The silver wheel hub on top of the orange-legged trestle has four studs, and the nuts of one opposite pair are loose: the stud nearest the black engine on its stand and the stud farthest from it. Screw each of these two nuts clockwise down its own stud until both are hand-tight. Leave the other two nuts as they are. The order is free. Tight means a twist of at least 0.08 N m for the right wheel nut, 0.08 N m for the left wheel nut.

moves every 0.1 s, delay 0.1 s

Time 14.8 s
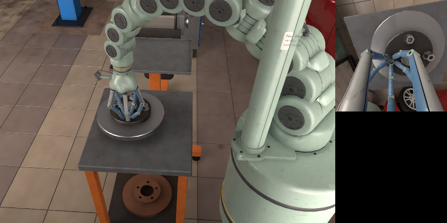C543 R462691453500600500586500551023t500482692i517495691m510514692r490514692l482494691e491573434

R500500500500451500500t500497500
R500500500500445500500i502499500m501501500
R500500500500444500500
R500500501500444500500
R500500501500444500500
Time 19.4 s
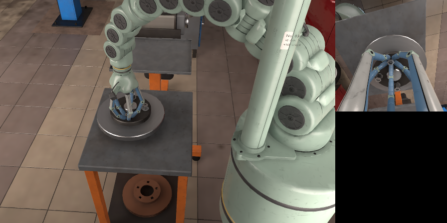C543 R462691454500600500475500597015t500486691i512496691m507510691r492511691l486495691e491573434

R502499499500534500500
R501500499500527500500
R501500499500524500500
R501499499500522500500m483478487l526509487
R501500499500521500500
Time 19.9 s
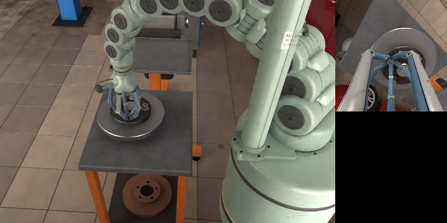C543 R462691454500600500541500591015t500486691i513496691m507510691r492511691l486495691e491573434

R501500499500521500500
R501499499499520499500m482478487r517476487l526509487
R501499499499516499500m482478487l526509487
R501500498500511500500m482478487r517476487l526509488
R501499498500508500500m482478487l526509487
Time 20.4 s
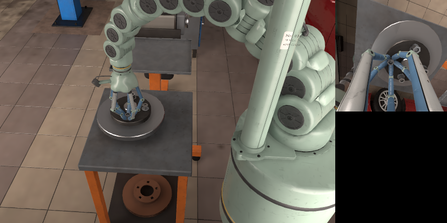C543 R462691454500600500567500574015t500486691i513496691m507510691r492511691l486495691e491573435

R501499498500507500500m482478487l526509487
R500500500500498500500m482478487r517475486l526509487
Rm482478487r517475486l526509487
Rm482478487r516476486l526510487
Rm482479487r516476487l526510487
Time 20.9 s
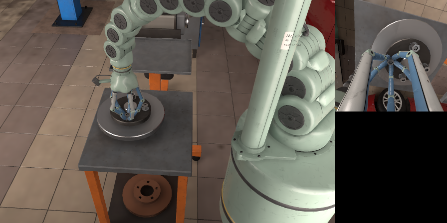C543 R462691454500600500570500571015t500486691i513496691m507510691r492511691l486495691e491573434

Rm482479487r516476487l526510487
Rt500512495i484505493m489487493r510485493l516506493
R500499500500499500500t500502499i497501499m498498499r502497499l503501499
R500498500500498500500t500499500i501500500m500501500r500501500l499500500
R500497500500497500500t500499500i501500500m501501500r499501500l499500500
R500494500500492500500t500499500i501500500m501501500r499501500l498500500
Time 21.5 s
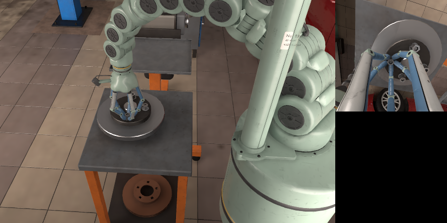C543 R462691454500600500569500573019t500484692i515495692m508512692r491513692l484495691e491573434

R500490500500482500500t500498500i502499500m501501500r499502500l498499500
R500487500500470500500t500493500i507498500m505507500r496506500l493498500
R500487502500458500500
R501488506500451500500r497504499l496499500
R502491513500448500500
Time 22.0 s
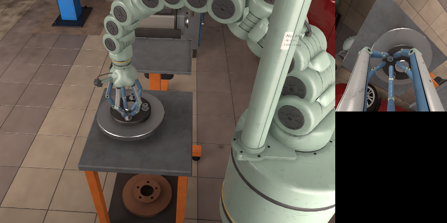C543 R462684455499600501514500599034t500476692i522493692m514519692r487519692l477493691e493568434

R502493519500447499500i501500500
R502496525500447499500
R501497529500447500500
R503499531500447500500
R502498531500447500500
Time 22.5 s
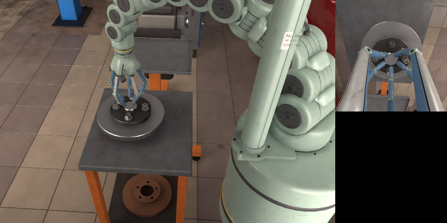C543 R463682466500600500433500574035t500476692i522493692m514519692r486519691l477493691e495570441

R502501528500447500500
R502502524500447501500
R502503520500447501500
R502504514500447500500
R501508508500447500500e505513508
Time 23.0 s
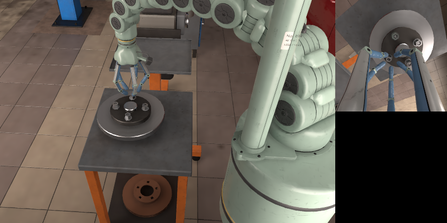C543 R464683480501600500403501475035t500476692i522493692m514519692r486519691l477493691e500578454

R499508505500447501500
R500509501500447501500
R500510501500447501500
R501511500500447501500
R499509500500450501500
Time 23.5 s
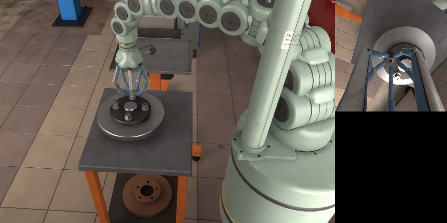C543 R464687481501600500457500410035t500476692i522493692m514519692r486519691l477493691e503585456

R500508500500457501500
R500505500500467501500
R500503500500483500500
R500502500500495500500
hold
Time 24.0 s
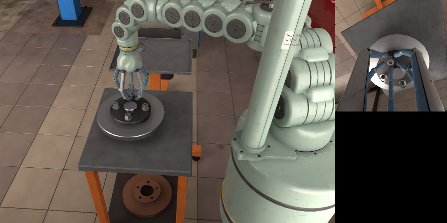C543 R464690481500600500514500401035t500476692i522493692m514519692r486519691l477493691e506593457

hold
R500500499500501500500t500506499i495502499m497495499r502497500l504501500
R500500499500502500500
R500500500t500506500i495502500m497495500r502497500l504501500
R500500500500502500500t500504500i496501500m497496500r502497500l504501500
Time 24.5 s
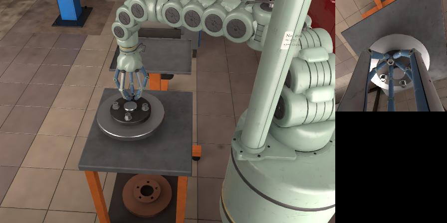C543 R464690481500600500513500401027t500481691i518494691m511515691r488517691l481494691e506592457

R500500500500503500500t500504500i496501500m497496500r502497500l504501500
R500500500500504500500t500505500i496501500m497496500r502497500l504501500
R500500500500509500500t500499500i496501500m497496500r502497500l504501500
R500500499500515500500t500499500i496501500m500500499r502497500l501500500
R500501499500526500500t500506498i495502498m496494497r503496498l505502498
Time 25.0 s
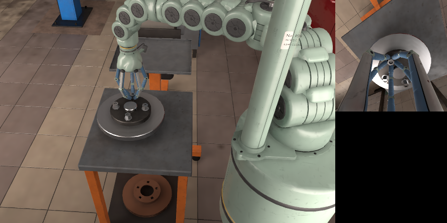C543 R464690481500600500502500400020t500484692i514495692m509512692r490513691l484495692e506592457

R500501500500536500500t500514495i485505493m490486493r509488494l516505493e493490498
R499500501500545500500t500520492i476508488m485479489r514481489l525508488
R499499500500552500500t500521491i474509487m483477487r516478488l528509487
R500499501500555500500r516478488
R500499501500555500500
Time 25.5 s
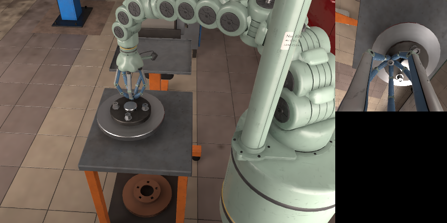C543 R464691481499600500424499435015t500486691i512496691m507510691r491512690l485495691e502586456

R500499501500555499500
R500499501500555499500
R501499501500555499500
R501499501500555500500
R501499501500555500500
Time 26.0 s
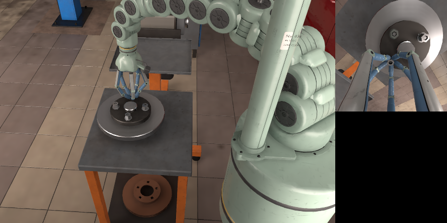C543 R464691481500600500402500520015t500486691i512496691m507510691r491512691l486495691e499583455

R501499501500555499500
R502499501500555499500
R502499501500555500500
R502499500500555500500
R502499500500556499500
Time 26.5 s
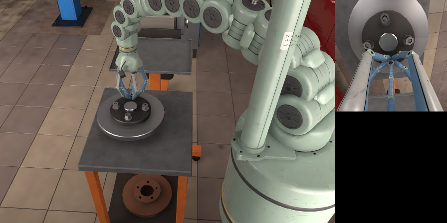C543 R463691481499600500465500594015t500486691i512496691m507510691r491512690l486495691e497582454

R502499500500556499500
R502499499500555499500
R502499499500555500500
R502499499500555500500i475509488m482477487r516479488l526510488
R502499498500555499500i476509488m482477487l526510488
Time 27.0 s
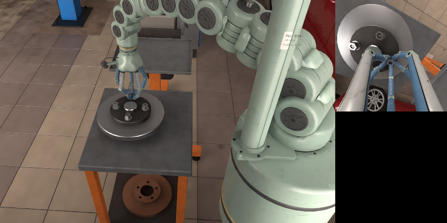C543 R464691482499600500570501571015t500486691i512496691m507510691r491512690l486495691e495582452

R501499498500551499500i476509488m482478487l526510488e496502492
R501499498500533500500i476509488m482477486l526510488
Ri476509488m482477486l526510488
Rt500521491i476509488m482477486l526510488
R501499498i476509488m482477486l526510487
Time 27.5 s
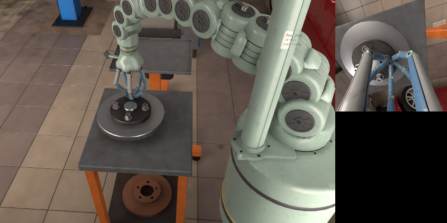C543 R464691482499600500596501529015t500486691i512496691m507510691r491512690l486495691e495583450

R500500499500500500500i476509488m482477486l526510487
Ri476509488m482477486l526510488
Ri476509488m482477486l526510487
Ri476509489m482477486l526510488
R500500500500500500500i476509489m482477486l526510488
Ri476509489m482477486r516479489l526510488
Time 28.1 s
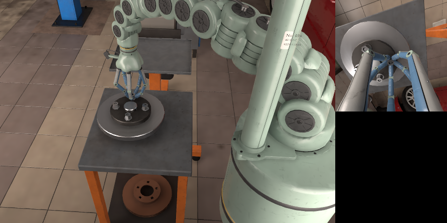C543 R464691482499600500596501528015t500486691i512496691m507510691r491512690l486495691e495583450

Ri476509489m482477486r516479489l526510488
Ri476509489m482477486r516479489l526511488
Rt500520491i477509489m483478487r515480489l525510488
R500500499500499500500t500510496i489504495m491489494r507490495l512505495
R501499498500498499500t500499500i501500500m500500501r500500501l500500501
R501499498500496499500m501501500r499501500l499500500
R501500498500495500500t500499500i501500500r499501500l498499500
R501500499500488500500t500499499i501500499m501501499r499502499l498499499
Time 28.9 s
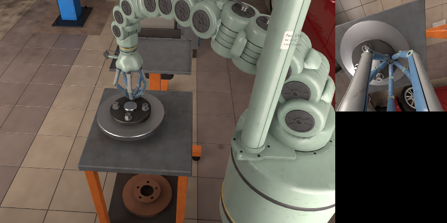C543 R464690482500600500595500531019t500484692i515495692m509512692r491513691l484495692e494582450

R500500499500478500500t500498500i502499500m501502500r498503500l497499500
R500500499500466500500t500496499i505498499m504505499r497503500l497499500
R501500500500454500500t500496500i505499500m503505500
R500500500499446499500i503499500
R500499501500444499500m501501500l499500500
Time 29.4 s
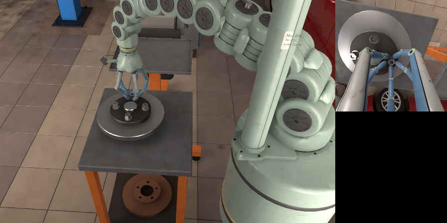C543 R464691481499600501568500573029t500479691i519494691m512517691r488516691l481494691e495581451

R500500500500444500500
R501500500499444500500
R500500500499444500500
R499500500500444501500
R500500500500444500500
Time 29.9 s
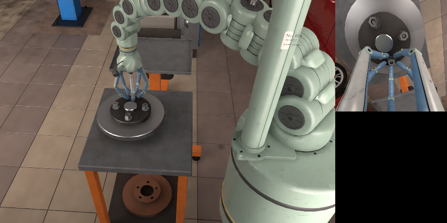C543 R464690481500600500472500596030t500479691i520493691m513518691r488517691l480493691e496582453

R500500500500444500500
R500500501499444500500
R500500500499444500500
R500500500500444500500e502502502
R500500500500444500500
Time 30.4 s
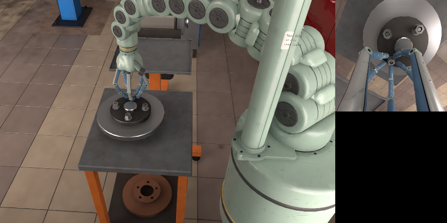C543 R464690481500600500401500515030t500479691i520493691m513518691r488517691l480493691e499583454

R500500500500444500500
R500501501500444500500
R501501499500444500500
R499499500500444501500
R500500501499444501500m500500501
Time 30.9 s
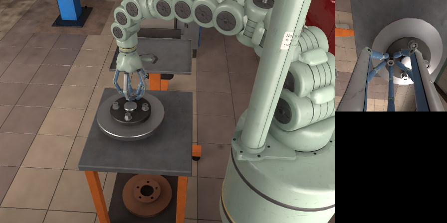C543 R464690481500600501437501422030t500479691i520493691m512517691r488517691l480493691e503587456

R501501500499444500500m500500501r500500501
R499500500500458500500
R500500500500480501500
hold
hold
